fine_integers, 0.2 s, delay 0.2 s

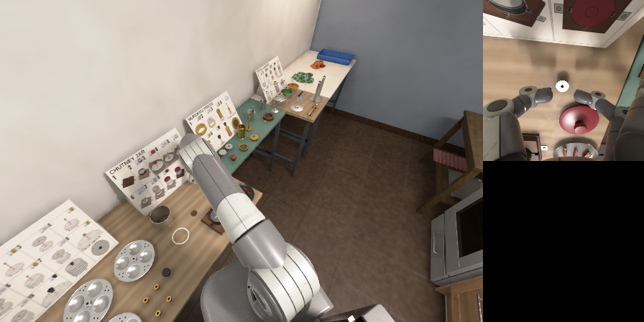R 770 22 40, 0 0 -100, 50 -87 0, 33, tips 0 -29 158, 30 125 156, 0 27 160, -30 123 159. Base. Camera 11 122 976, 61 -30 -74, -44 -90 0
77002,2203,3969,-30354,-8078,62,3312,0,-2938,15803,3034,12520,15648,0,2703,15985,-3034,12277,15878,0,0,0

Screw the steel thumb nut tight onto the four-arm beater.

76981,2167,1062,-30361,-8053,54,3571,0,-3070,15801,3034,12496,15671,0,2874,15984,-3034,12526,15635,22,0,1
